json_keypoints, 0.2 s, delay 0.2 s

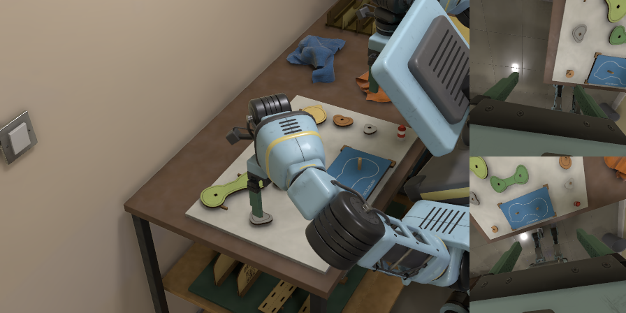R 422 -101 1124, 0 0 -100, 0 -100 0, 110. L 445 320 1056, 0 0 -100, 0 -100 0, 110. Base. Camera -198 1137 2027, 52 -57 -64, -78 -62 -8
{"right": {"points": [421.9, -101.4, 1244.5, 421.9, -36.2, 1124.6, 421.6, -166.2, 1124.4]}, "left": {"points": [444.7, 319.9, 1175.8, 444.8, 254.8, 1055.8, 444.7, 384.8, 1055.8]}, "base": [0.0, 0.0, 0.000]}

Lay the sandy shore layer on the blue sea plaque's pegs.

{"right": {"points": [420.3, -100.8, 1245.0, 420.5, -35.6, 1125.1, 420.2, -165.6, 1125.0]}, "left": {"points": [443.6, 320.4, 1176.2, 443.6, 255.4, 1056.2, 443.6, 385.4, 1056.2]}, "base": [45.8, -17.7, 0.094]}
